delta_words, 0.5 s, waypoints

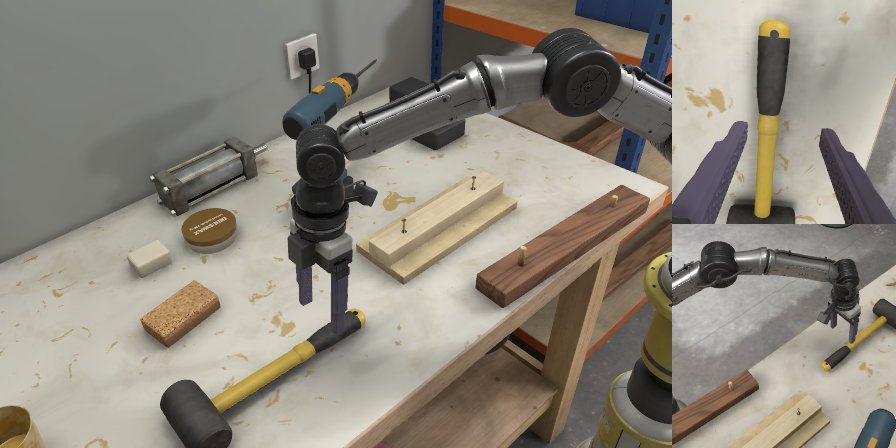R -63 591 559, -8 99 -7, 64 0 -77, 60. Camera 691, -4 62 78, 100 7 0

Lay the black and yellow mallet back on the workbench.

R left 56 down 5 near 24 tipnear 1 tipleft 1
